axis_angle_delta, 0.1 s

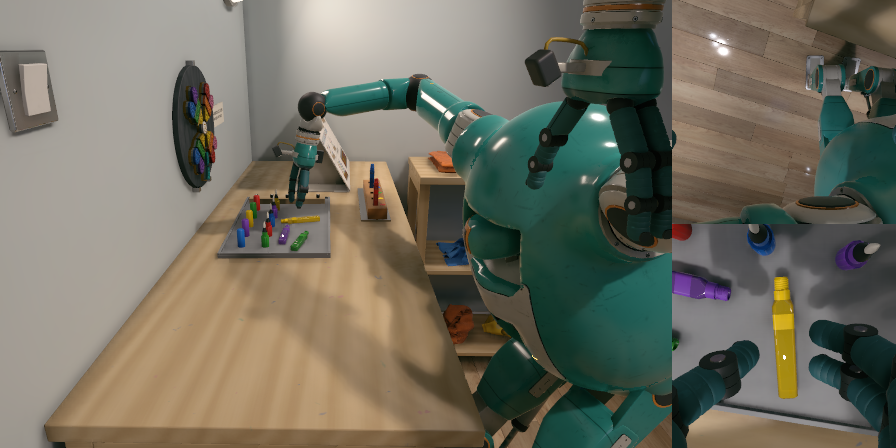R 384 -511 71, 18 1 -98, -1 -100 -1, 29, tips 0 -24 146, 12 23 147, -12 22 146. L 242 285 309, 0 0 -100, 0 -100 0, 126, tips 0 75 145, 12 -74 147, -12 -74 147. Base. Camera 580 645 441, -23 -91 -35, -97 25 0

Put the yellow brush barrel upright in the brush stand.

right position: 0.1 -0.1 -1.8; rotation: -0.04 1.00 0.00 9.3; thumb: 0.0 0.0 0.0; index: 0.0 0.0 0.0; middle: 0.0 0.1 0.0
left position: 0.0 0.0 0.1
base: 0.0 0.0 0.0
